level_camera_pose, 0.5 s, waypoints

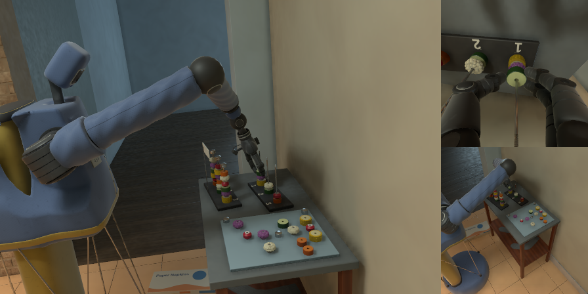R 124 642 1593, 31 95 7, -24 1 97, 35, tips 0 -28 176, 15 29 178, -15 31 179. Base. Camera 736, -3 31 95, 100 9 0
R531661648531595507476501597035t500500500i500500500m500500500 B500500500

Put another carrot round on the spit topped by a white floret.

R531661648532595507476501597046t500494500i500505500m500503499
